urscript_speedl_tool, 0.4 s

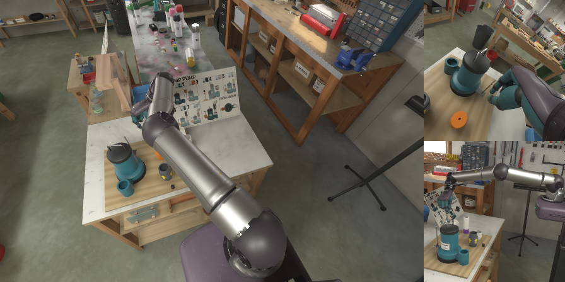R -315 673 597, -10 98 -15, -94 -15 -30, 0, tips 15 37 125, 16 55 126, 7 43 75, -10 40 66, -21 39 59. Base. Camera 1765, 0 80 61, 100 0 0

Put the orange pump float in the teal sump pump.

speedl(in_tool([0.009, -0.035, 0.054, -0.15, -0.10, 0.73]), a=5)
rq_move(126)
set_thumb([0.003, -0.084, -0.002])
set_index([-0.003, 0.091, -0.001])
set_middle([0.000, 0.000, 0.000])
set_ring([0.000, 0.000, 0.000])
set_little([0.000, 0.000, 0.000])
set_base([0.000, 0.000, 0.000])
